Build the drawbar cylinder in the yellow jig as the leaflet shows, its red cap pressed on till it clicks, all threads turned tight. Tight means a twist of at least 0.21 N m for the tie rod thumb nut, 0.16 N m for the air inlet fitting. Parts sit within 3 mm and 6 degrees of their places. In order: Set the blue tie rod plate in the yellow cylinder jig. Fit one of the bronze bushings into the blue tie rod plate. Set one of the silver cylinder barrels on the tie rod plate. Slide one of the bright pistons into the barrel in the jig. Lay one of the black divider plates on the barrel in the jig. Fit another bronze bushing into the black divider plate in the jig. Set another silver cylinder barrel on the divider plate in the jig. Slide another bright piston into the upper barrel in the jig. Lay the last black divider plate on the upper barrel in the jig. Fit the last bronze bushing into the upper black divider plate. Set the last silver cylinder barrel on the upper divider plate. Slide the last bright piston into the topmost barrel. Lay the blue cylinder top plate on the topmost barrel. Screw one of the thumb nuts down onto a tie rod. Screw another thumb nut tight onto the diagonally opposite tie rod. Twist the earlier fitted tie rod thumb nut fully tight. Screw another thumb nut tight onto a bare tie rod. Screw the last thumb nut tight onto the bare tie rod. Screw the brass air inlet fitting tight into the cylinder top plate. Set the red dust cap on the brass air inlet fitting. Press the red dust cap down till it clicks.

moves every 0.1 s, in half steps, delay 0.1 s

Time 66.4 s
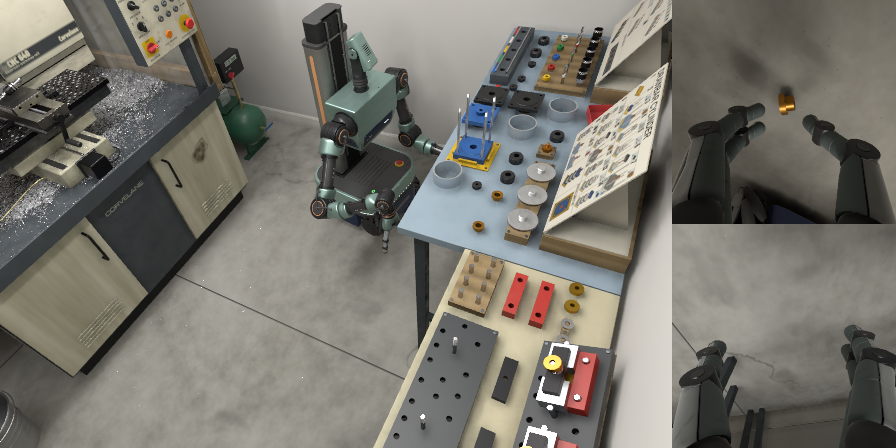C548 R505886568510599495562498578126t500425646i512574647m488574647e432859599 L600949690498600502484501401041t500530645i512471647m488471647e539880740

L496490524458550488500
L497492523457548484500
L498496520457548479500
L497504518458548476500
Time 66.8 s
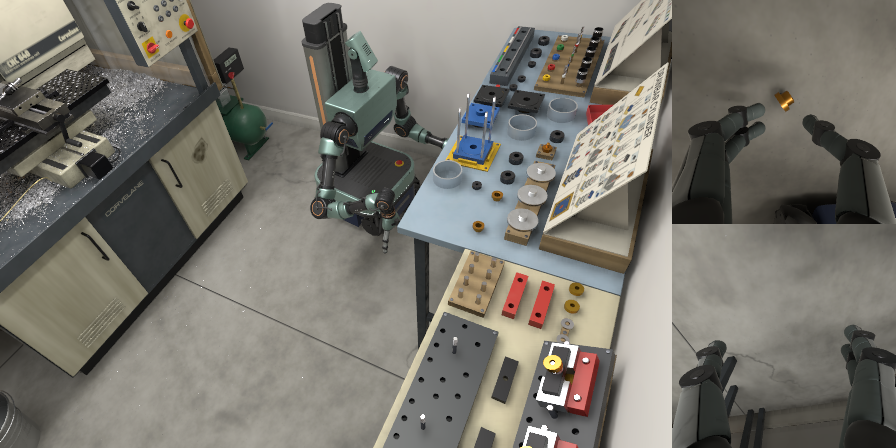C548 R505886568510599495562498578126t500425646i512574647m488574647e432860599 L599947694503595470448476418041t500530645i512471647m488471647e536877763

L497508514458546474500
L497512514461542470500
L498512513463538469500
L497512511464534468500
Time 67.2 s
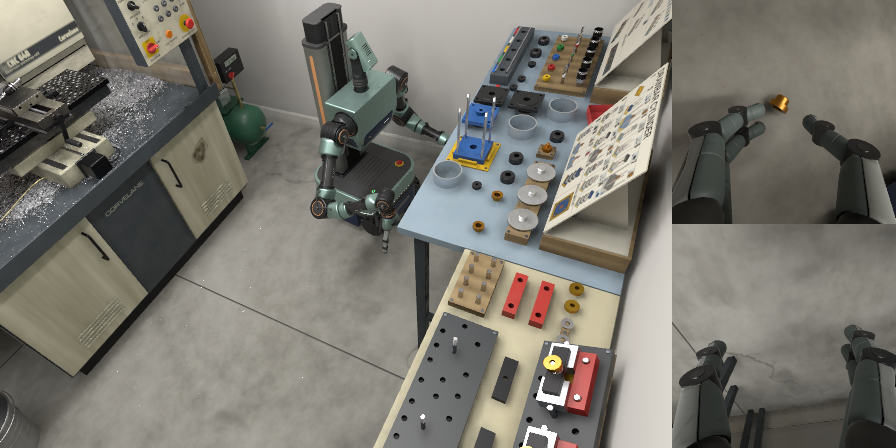C548 R505886568510599495562498578126t500425646i512574647m488574647e432860599 L599949697507580440417471452041t500530645i512471647m488471647e535873775

L498510508469530467500
L498510508470526466500
L498510508470524466500
L498510508472522465500
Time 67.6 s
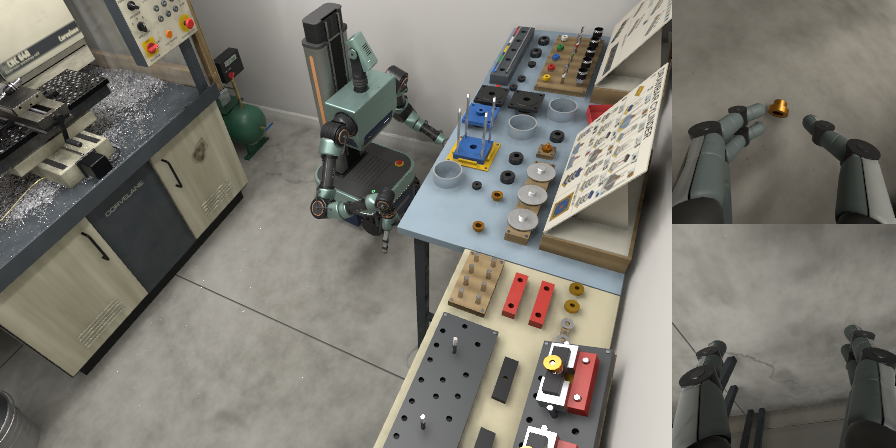C548 R505886568510599495562498578126t500425646i512574647m488574647e432860599 L598951698510564424406482472041t500530645i512471647m488471647e535872778

L500508504476518468500
L500504504480514475500
L501500502488508484500
hold
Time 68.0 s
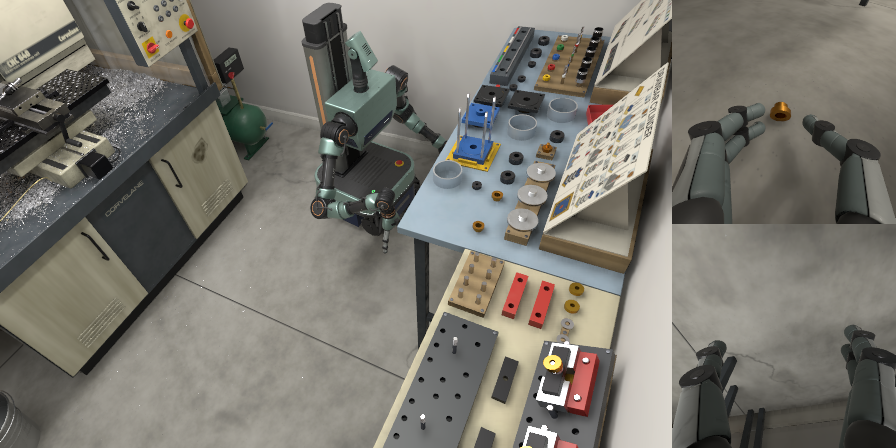C548 R505886568510599495562498578126t500425646i512574647m488574647e432860599 L598953699512549414401500486041t500530645i512471647m488471647e536873776

hold
hold
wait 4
L500500500
L500506496493500500500
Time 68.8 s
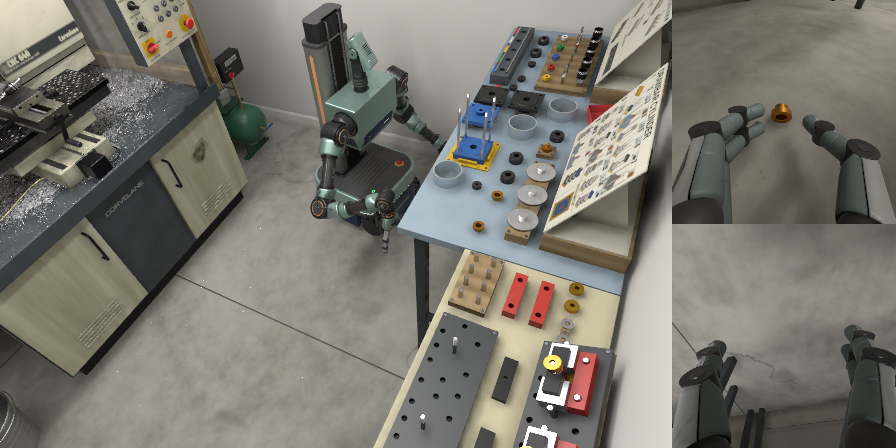C548 R505886568510599495562498578126t500425646i512574647m488574647e432860599 L598953699512549413401500486041t500530645i512471647m488471647e536873775

L502512492486500499500
L504518488482498497500
L504518488481498495500
L503518486482498497500
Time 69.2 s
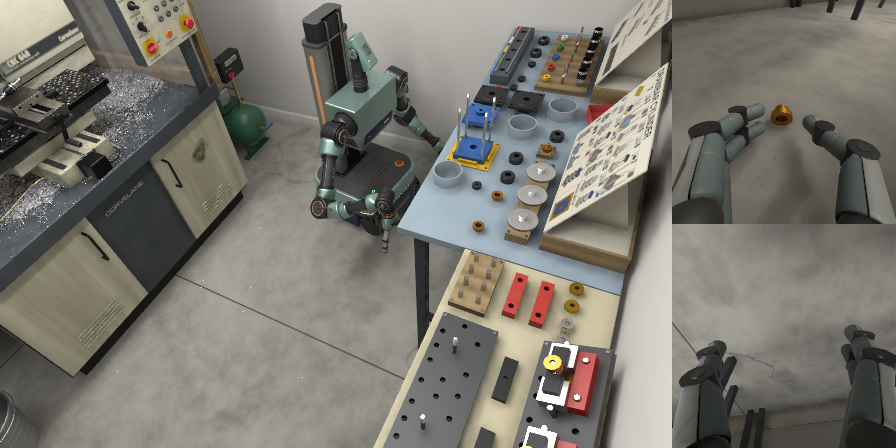C548 R505886568510599495562498578126t500425646i512574647m488574647e432860599 L599956697514537408401500485041t500530645i512471647m488471647e540875767

L505516485486498499500
L503512482493498500500
L504510484497500499500
L502508485
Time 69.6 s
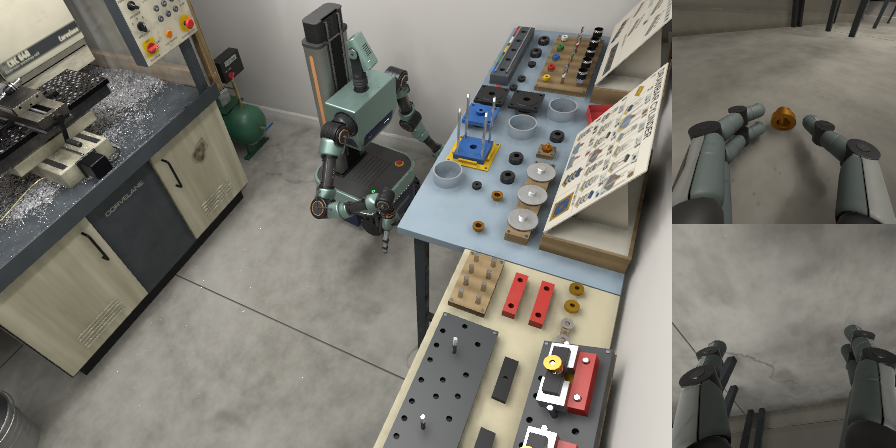C548 R505886568510599495562498578126t500425646i512574647m488574647e432860599 L600959694515531406401500484041t500530645i512471647m488471647e546877759

L502506487
L500504493
L501500497
hold
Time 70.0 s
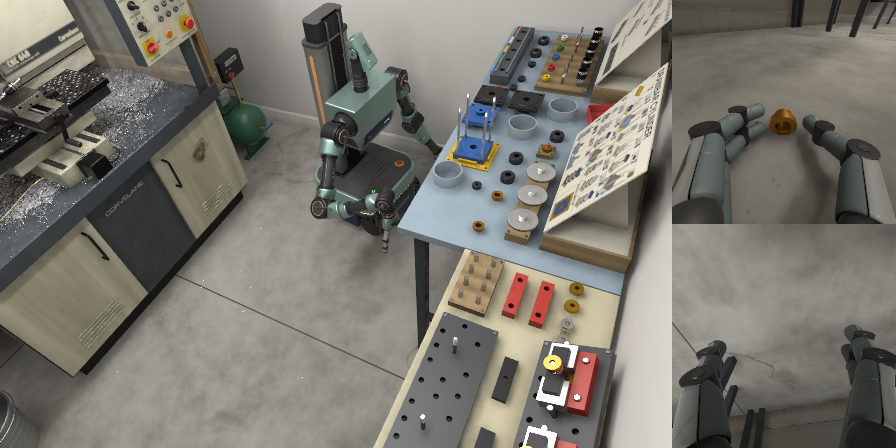C548 R505886568510599495562498578126t500425646i512574647m488574647e432860599 L600960692515531406401500484041t500530645i512471647m488471647e548877756

hold
hold
Lt500496500i500505500m500504500
L503498501t500490500m500505500
Lt500496500i500505500m500505500
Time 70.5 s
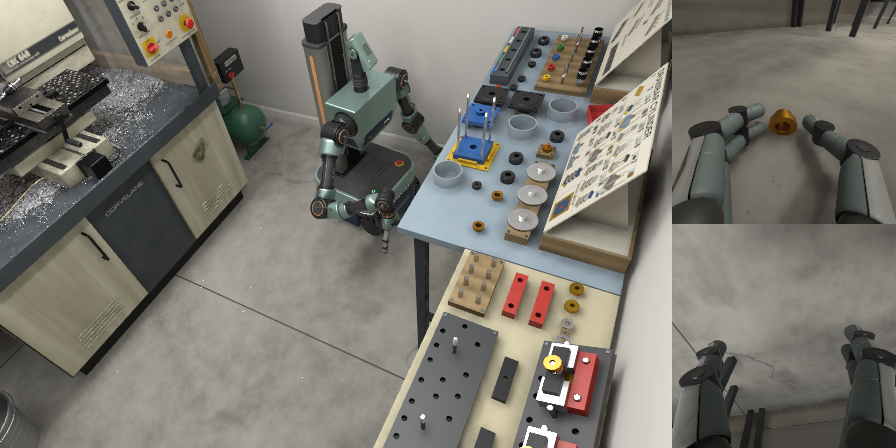C548 R505886568510599495562498578126t500425646i512574647m488574647e432860599 L600960692515531406401500484037t500528645i512473647m488473647e548877756

Lt500496500i500505500m500505500
Lt500497500i500505500m500505500
L500498500i500502499m500502499
L500488500t500492497i500505498m500506498
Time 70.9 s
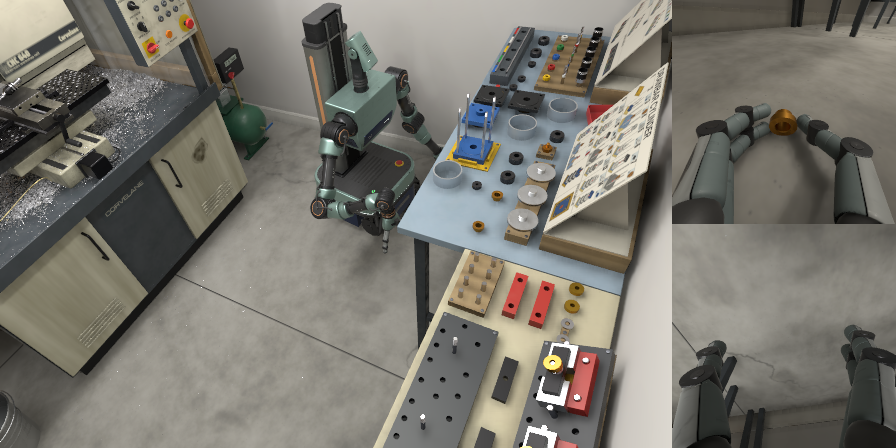C548 R505886568510599495562498578126t500425646i512574647m488574647e432860599 L601960692515531406401500484027t500522646i512480647m488477647e548877756

L500480500503500501500t500487495i500508497m500510497
L499478498513500502500t500487495i500509497m500512496
L500480496523500503500t500487496i500507498m500514496
L500482496531500505500m500515496
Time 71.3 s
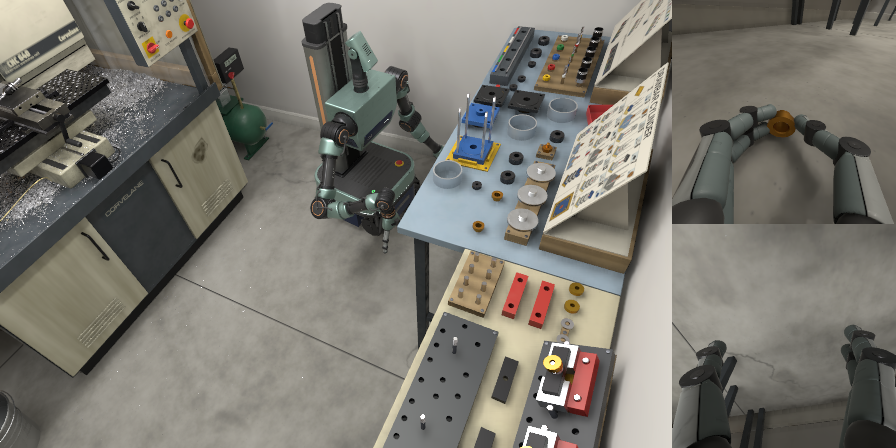C548 R505886568510599495562498578126t500425646i512574647m488574647e432860599 L600957692514537408401500484021t500519644i512484645m488477647e541876764

L501484495536500506500
L501484495539500507500
L502486492538500505500
L500488493538500505500
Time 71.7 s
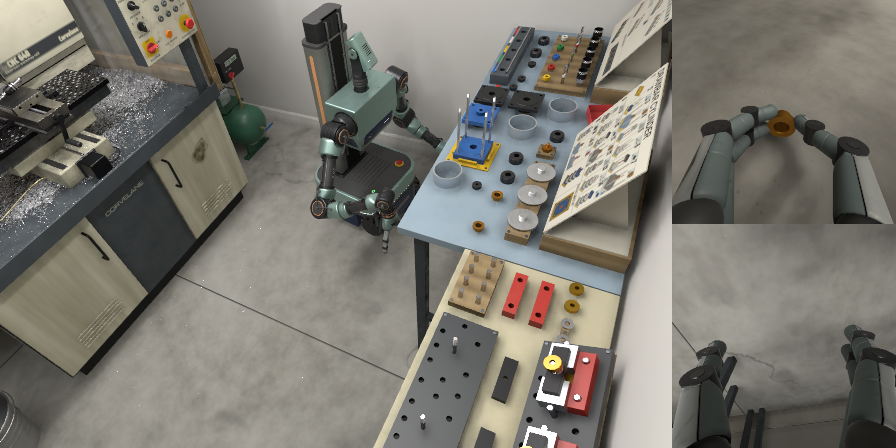C548 R505886568510599495562498578126t500425646i512574647m488574647e432860599 L600954690512563424401500485021t500519645i512485645m488477647e536875770

L500488493544500506500
L500486493549500508500t500489496i500504499
L505490492551498507500i500503499m500514495
L505496492554498508500
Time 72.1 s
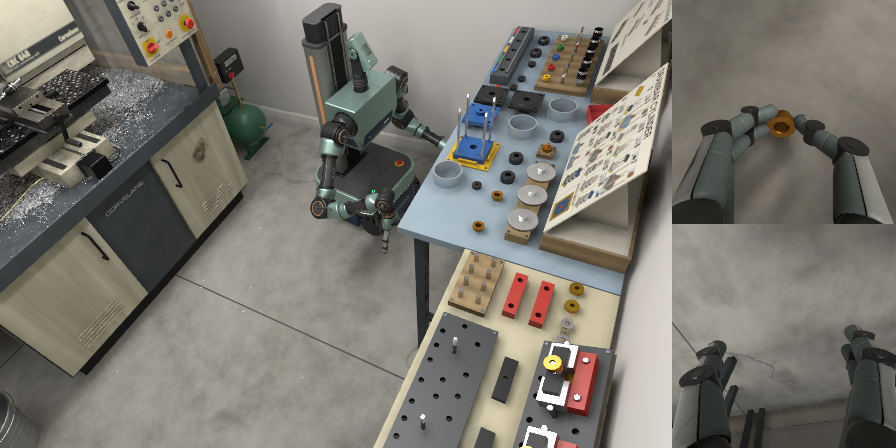C548 R505886568510599495562498578126t500425646i512574647m488574647e432860599 L600952689508583445401500485021t500519645i512485645m488477647e535877764

L502502492556500508500t500490496
L502506492557500510500m500514496
L501510490557500510500
L501510490556500508500t500488496i500504499
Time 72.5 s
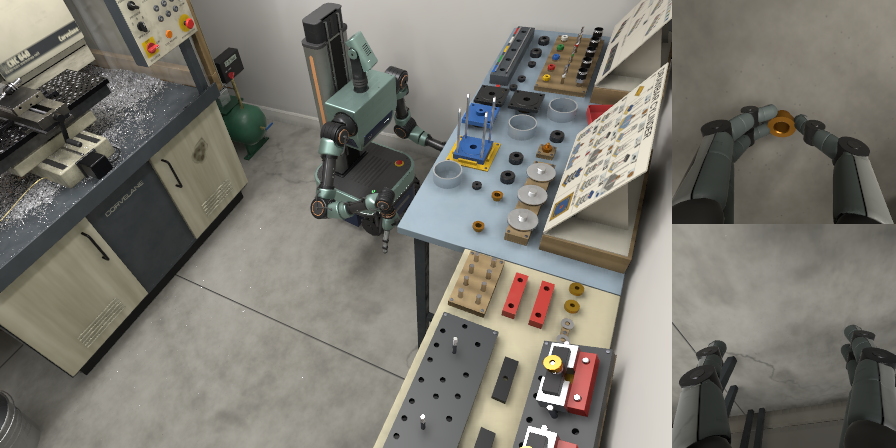C548 R505886568510599495562498578126t500425646i512574647m488574647e432860599 L601954688502599487401499484021t500519645i512485645m488477647e538880743

L501508490554500508500
L501508490548500506500
L500510493535502504500
L500516496521502504500t500490496i500503499
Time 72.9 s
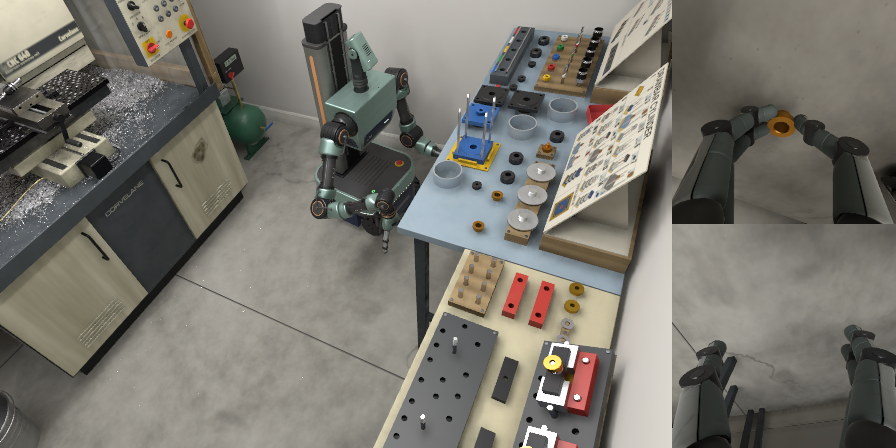C548 R505886568510599495562498578126t500425646i512574647m488574647e432860599 L601956687497598520401500484021t500519645i512485645m488477647e545876724

L500518500508500502500
L500516500t500494498i500501500m500511497
L500510500i500499500m500510497
L500504500t500494498
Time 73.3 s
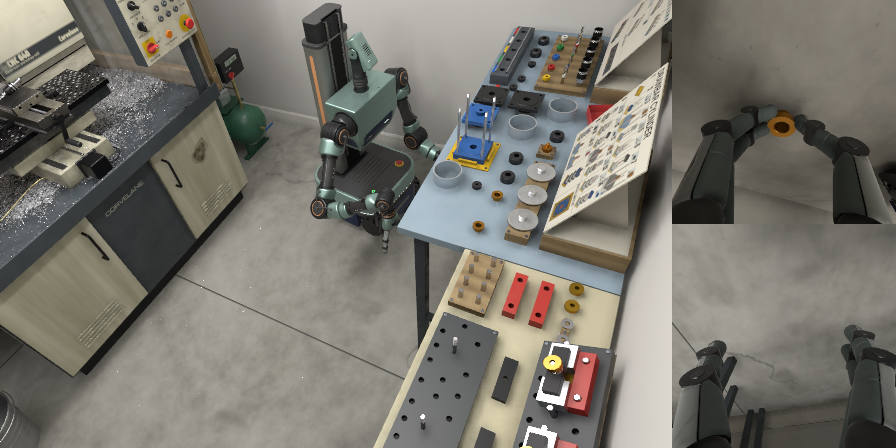C548 R505886568510599495562498578126t500425646i512574647m488574647e432859599 L601960687496597524401500484022t500520645i512484645m488477647e547875721

L500500500i500501500
Lt500493498m500511497
Lt500492497m500511496
Lt500495499m500507498
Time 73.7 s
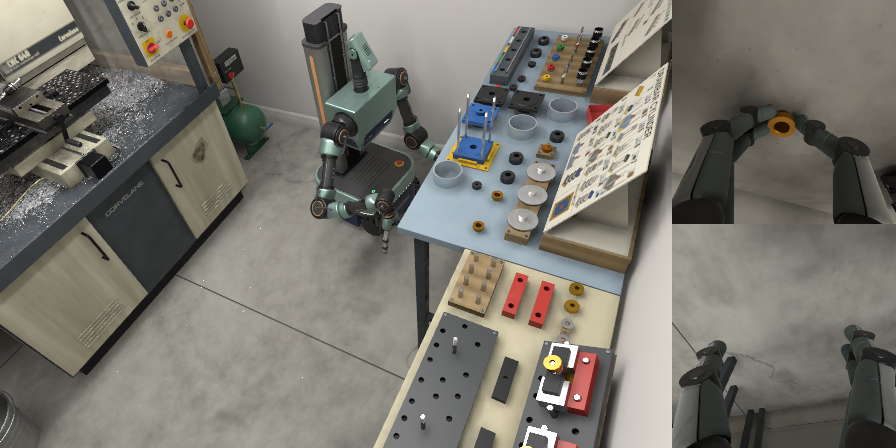C548 R505886568510599495562498578126t500425646i512574647m488574647e432859599 L601960687496597524401500484022t500520645i512484645m488477647e547875721

Lt500499500i500500499m500501500
Lt500501500i500498500m500499500
Lt500502499i500497500m500497500
Lt500503500i500496501m500496500
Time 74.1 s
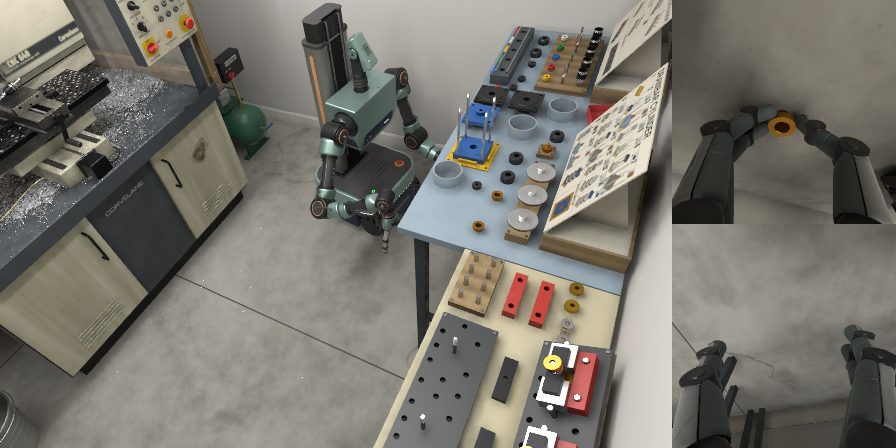C548 R505886568510599495562498578126t500425646i512574647m488574647e432859599 L601960687496597524401500484024t500521645i512483645m488476647e547875721

Lt500507500i500492501m500494500
Lt500508500i500491501m500496500
Lt500506500i500492501
hold
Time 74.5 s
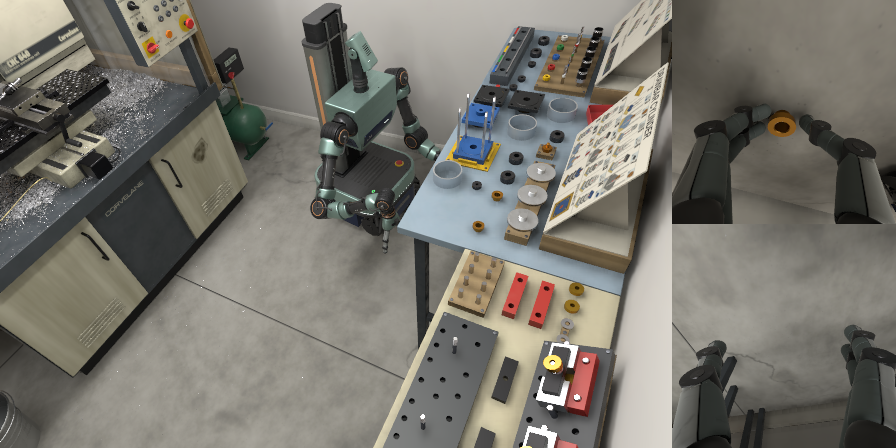C548 R505886568510599495562498578126t500425646i512574647m488574647e432859599 L601960687496597524401500484038t500528645i512475646m488471647e547875721

Li500497500
Li500498500
L499498503497500499500t500501500
L499496503492500498500
L500496504490500499500
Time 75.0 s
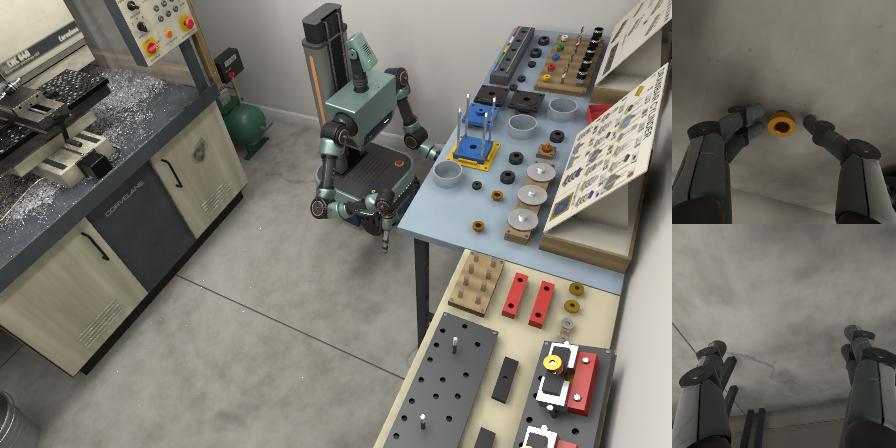C548 R505886568510599495562498578126t500425646i512574647m488574647e432860599 L601960687497598522401500484042t500530645i512471646m488470647e546876723

L500496504490500499500
L500496504489500497500
L498498504489500497500
L499498503490500499500
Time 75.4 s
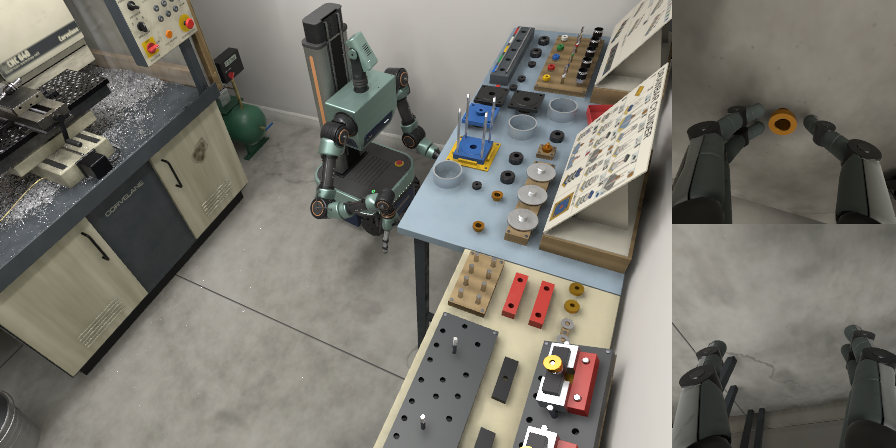C548 R505886568510599495562498578126t500425646i512574647m488574647e432860599 L601959688498599514401500484043t500531645i512471646m488470647e543877727

L498498504490500499500
L500496504490500499500
L499496505490500499500
L500496504489500497500
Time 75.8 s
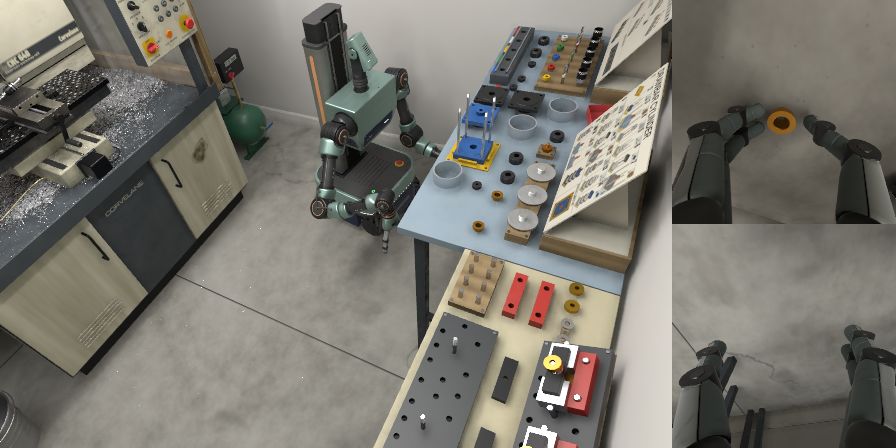C548 R505886568510599495562498578126t500425646i512574647m488574647e432860599 L601959689498600508401500484043t500531645i512471646m488470647e542878732

L499496503489500497500
L499498503490500499500
L499498503493500500500
L499498503
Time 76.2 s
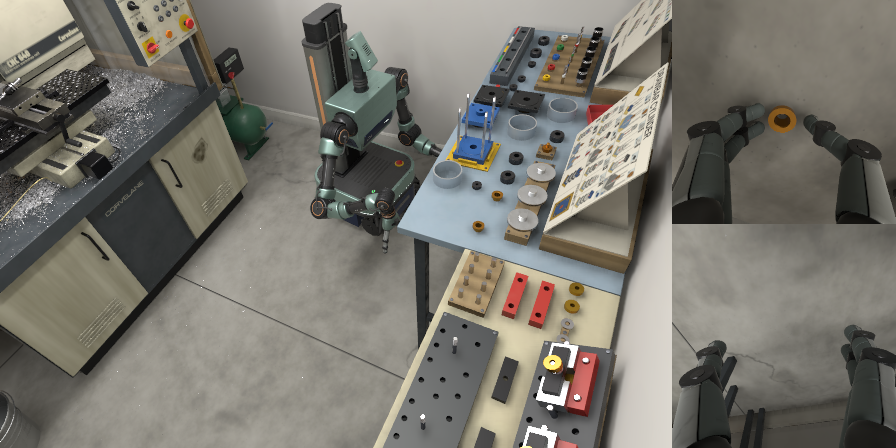C548 R505886568510599495562498578126t500425646i512574647m488574647e432860599 L601959689500600500401500484043t500531645i512471646m488470647e540879736

hold
hold
L501500502t500494500i500506500m500508499
L501504502t500489500i500512500m500513499
Lt500489500i500512500m500513500
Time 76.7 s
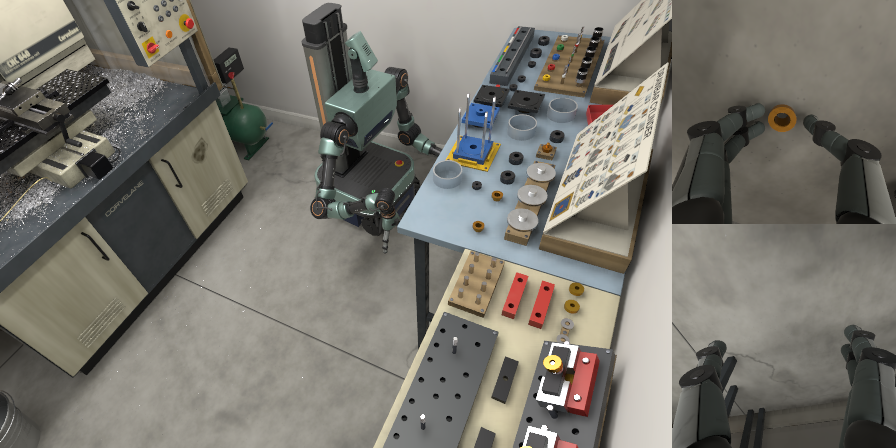C548 R505886568510599495562498578126t500425646i512574647m488574647e432860599 L601959689500600500401500484036t500528645i512474646m488474647e540879736

Lt500489500i500512500m500512500
Lt500499499i500501499m500500499
L500496500t500495497i500503498m500501498
L498482501t500490496i500506497m500504497
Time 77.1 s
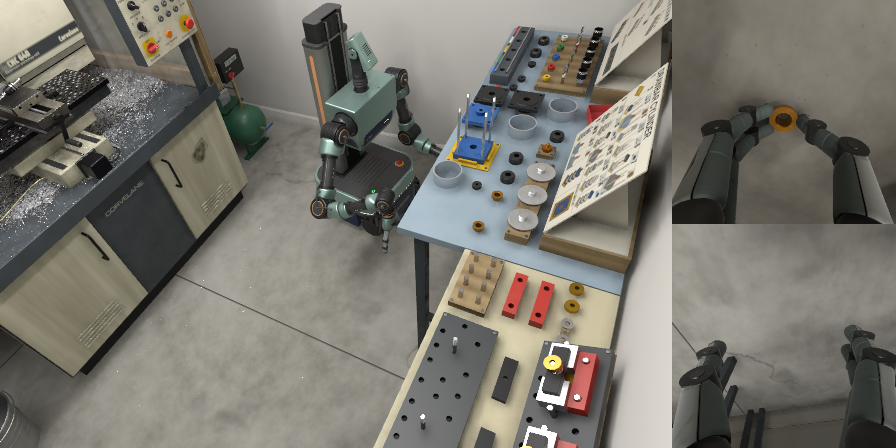C548 R505886568510599495562498578126t500425646i512574647m488574647e432860599 L601959689500600500401500484025t500522645i512480647m488481646e540879736

L500462500t500490496m500506497
L501436502500502500500t500490497i500509497m500507498
L501414506500508500500
L501394513500518500500
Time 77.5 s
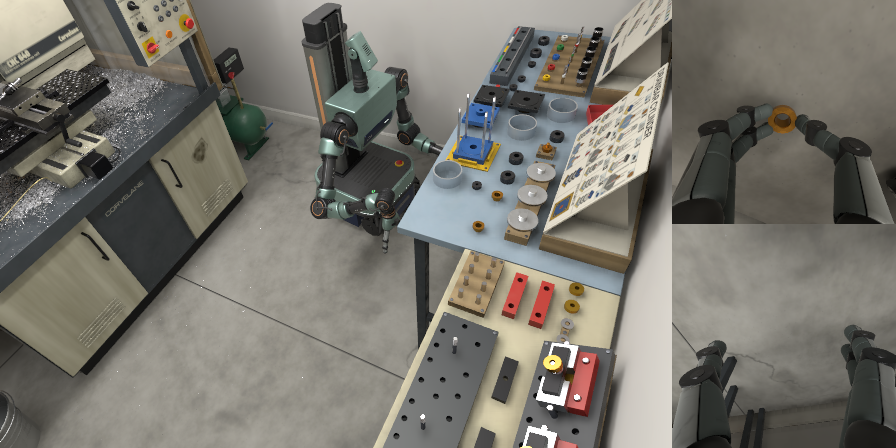C548 R505886568510599495562498578126t500425646i512574647m488574647e432860599 L601949690500600500401500485023t500521645i512480646m488481646e539880738

L501386521500528500500
L501378525500536500500
L501376529500542500500
L501378529494542494500
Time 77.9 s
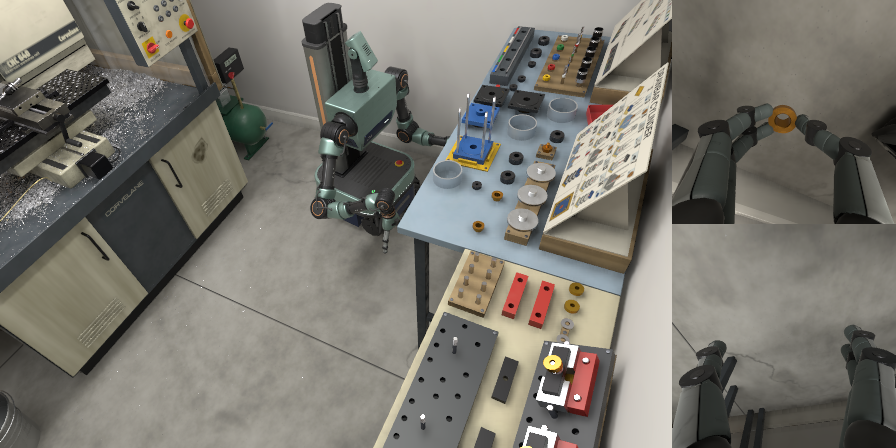C548 R505886568510599495562498578126t500425646i512574647m488574647e432860599 L601921695501600500401501511023t500521645i512480646m488481646e541879745

L502380531487542487500
L502384531486540480500
L500398528487536482500
L498422520492528486500
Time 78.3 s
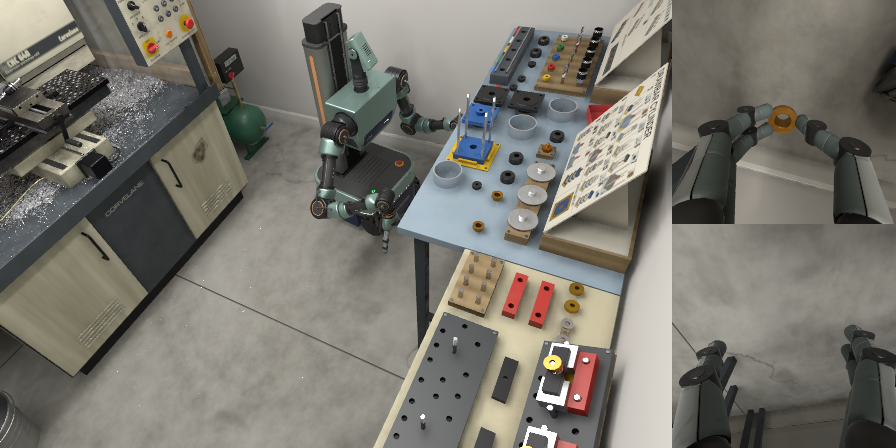C548 R505886568510599495562498578126t500425646i512574647m488574647e432860599 L602900700511599490408513536023t500521645i512480646m488481646e549875762

L498448513496518493500
L500476504
L501490502500502500500
L500498500
